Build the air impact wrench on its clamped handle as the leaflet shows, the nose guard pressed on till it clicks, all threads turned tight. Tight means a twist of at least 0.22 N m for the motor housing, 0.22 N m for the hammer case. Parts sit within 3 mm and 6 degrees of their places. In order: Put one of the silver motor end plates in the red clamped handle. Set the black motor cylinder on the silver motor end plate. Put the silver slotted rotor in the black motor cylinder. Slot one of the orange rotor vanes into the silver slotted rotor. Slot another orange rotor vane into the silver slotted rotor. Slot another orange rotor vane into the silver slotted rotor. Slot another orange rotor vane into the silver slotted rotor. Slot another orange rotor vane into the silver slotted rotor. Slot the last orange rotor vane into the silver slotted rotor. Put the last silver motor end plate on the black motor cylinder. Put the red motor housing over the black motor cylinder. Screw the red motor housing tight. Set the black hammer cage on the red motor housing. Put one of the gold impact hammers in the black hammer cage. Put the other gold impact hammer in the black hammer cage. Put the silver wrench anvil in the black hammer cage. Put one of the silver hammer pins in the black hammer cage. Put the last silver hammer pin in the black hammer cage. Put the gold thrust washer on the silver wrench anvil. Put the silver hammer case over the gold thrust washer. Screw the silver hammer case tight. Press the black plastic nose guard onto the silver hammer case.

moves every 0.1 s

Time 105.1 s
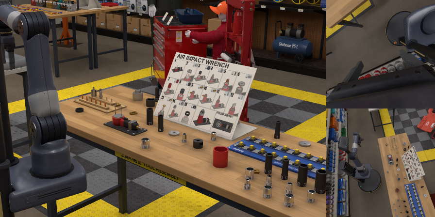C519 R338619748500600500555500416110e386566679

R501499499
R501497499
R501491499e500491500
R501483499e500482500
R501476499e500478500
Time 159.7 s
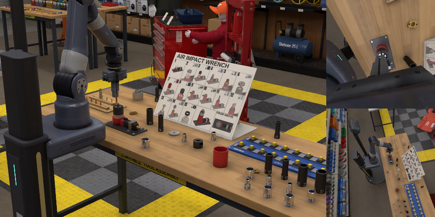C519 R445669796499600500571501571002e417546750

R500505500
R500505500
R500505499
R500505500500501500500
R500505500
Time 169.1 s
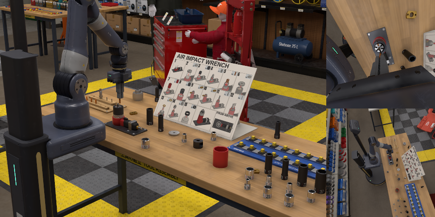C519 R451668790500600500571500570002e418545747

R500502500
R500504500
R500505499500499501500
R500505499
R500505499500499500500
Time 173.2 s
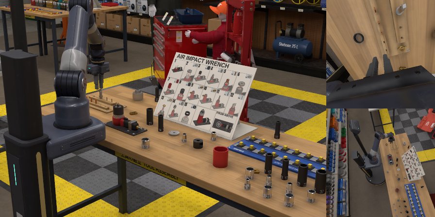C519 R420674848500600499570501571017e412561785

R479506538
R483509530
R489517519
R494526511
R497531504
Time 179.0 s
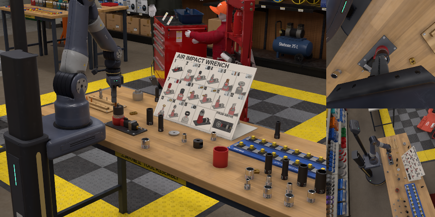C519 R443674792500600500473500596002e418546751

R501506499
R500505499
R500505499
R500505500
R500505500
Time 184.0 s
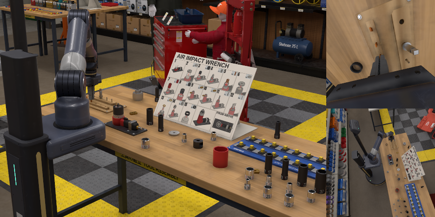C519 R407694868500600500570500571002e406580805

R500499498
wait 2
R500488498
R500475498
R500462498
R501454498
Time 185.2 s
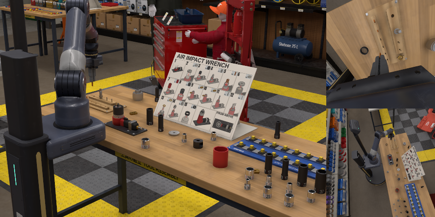C519 R411667859500600500574500567002e408563788

R523494455500516500500
R525496452499519500500
R525496452499521500500
R525496452500523500500
R525496451500524500500
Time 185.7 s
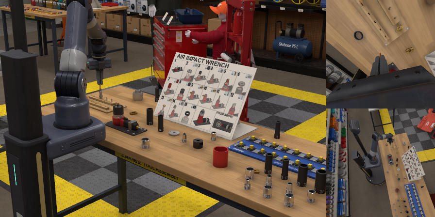C519 R424665834499600501593500536002e413552770

R526496451499524500500
R526496451499524499500
R525496452499523499500
R525496452500522500500
R525497454500518500500
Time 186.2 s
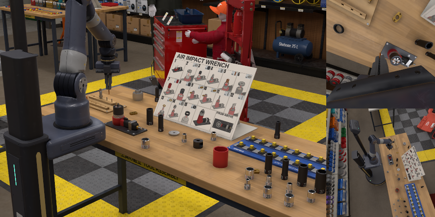C519 R437663807499600501600501492002e414546751

R524497455499515500500
R519500463499511499500
R515504472499507499500
R510511483
R505516491
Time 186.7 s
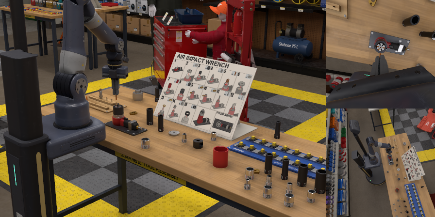C519 R446664790500600500597500474002e414544743

R502511497500500500500
hold
R500500499
hold
hold
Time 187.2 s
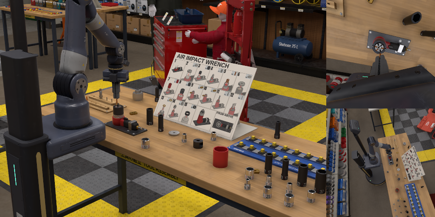C519 R446668789500600500597500474002e415545745

hold
R500500500
R501500501
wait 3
R500501499
R500504499
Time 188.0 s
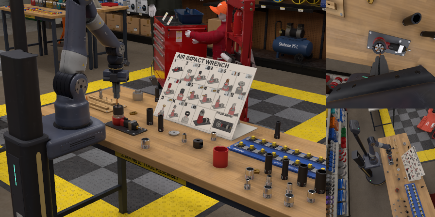C519 R447668789500600500597500474002e416545745

R500505500
R500505500
R500505500500501500500
R500506499
R500506499
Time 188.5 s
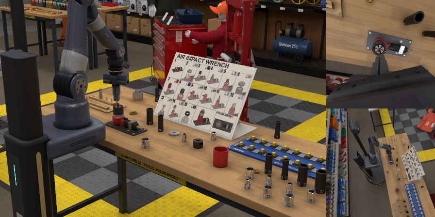C519 R447671789500600500596500473002e418545748

R500505500
R500505500
R500505499
R500500499
hold
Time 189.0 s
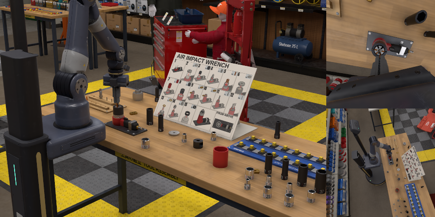C519 R447673789500600500596500473002e419546750

R500498499
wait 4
R501500499
hold
hold
R500500500
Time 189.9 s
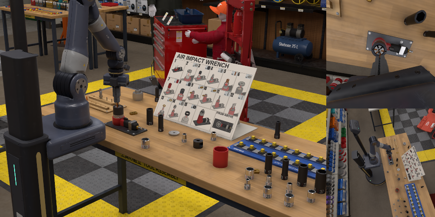C519 R447673789500600500596500473002e419546749

R499500500
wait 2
R500500499
R500500498
hold
R501500498
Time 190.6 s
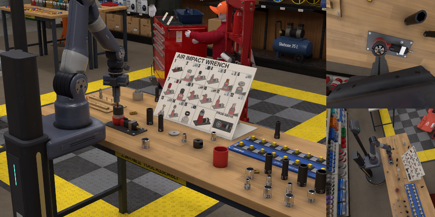C519 R446673789500600500596500473002e419546749

hold
R501500499
hold
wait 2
R499500499
hold
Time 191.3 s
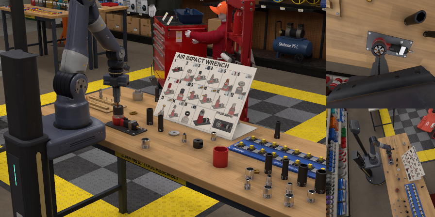C519 R447673789500600500596500473002e419546749

hold
R500500499
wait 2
R500502499
R500505499
R500506499
R500506499
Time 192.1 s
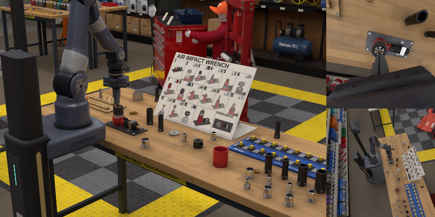C519 R447675789500600500596500473002e420546751

R500505499
R500505498
R500505498
R500506498
R499506499
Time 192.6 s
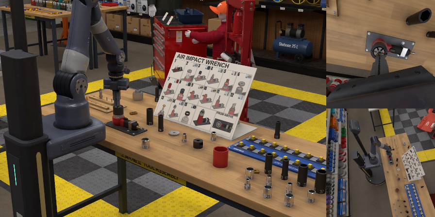C519 R447678789500600500596500473002e421547753

R499506498
hold
R500501498
hold
R500500498500500500510
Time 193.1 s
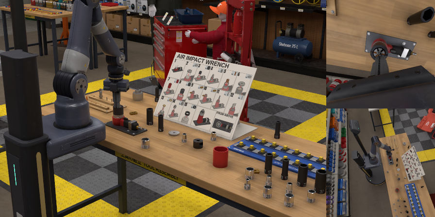C519 R447679789500600500596500473002e422548755

R500500498500500500507
hold
hold
hold
R500499500
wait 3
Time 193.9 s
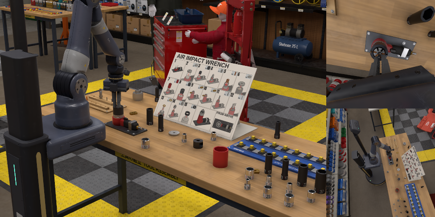C519 R447679789500600500596500473008e422548755

R500489499
R500479501
R496476507500499500500
R492479514500498500500
R487488524500495500500
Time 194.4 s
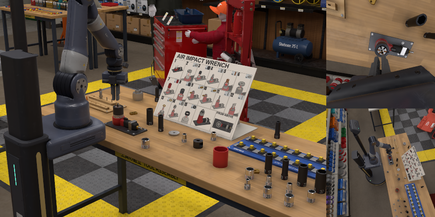C519 R445670792500600500597500475008e417545748

R481498532500492500509
R477503540500488500500
R474504545500485500500
R473504548500481501500
R473504549500479501500
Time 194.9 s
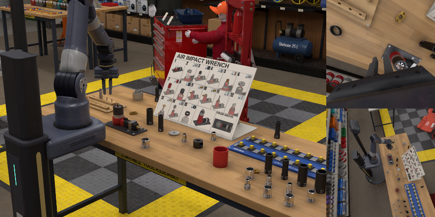C519 R433670815500600500600500499017e415549762

R473504548500478501500
R472504548501477500500
R473504548501477500500
R473504547501477501500
R473505548501478501500
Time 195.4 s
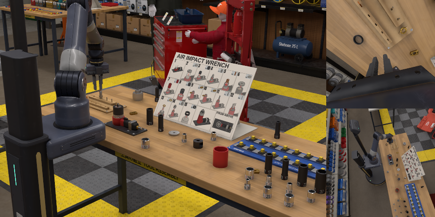C519 R419672839501600499593500537017e411557780

R473504548501479500500
R473504547500481500500
R474504546500484501500
R478505540501488501500
R481507533501491500500
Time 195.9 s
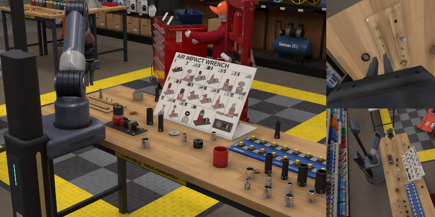C519 R405675865500600499575501567017e405571797

R487516522501495500500
R492525513
R497531506
R499532501
R500527499
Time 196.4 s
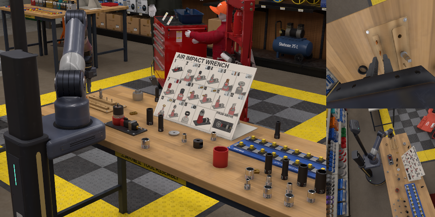C519 R400689875500600500570500571017e403582806

R500520498
R500510498
R501502499500500500483
hold
hold
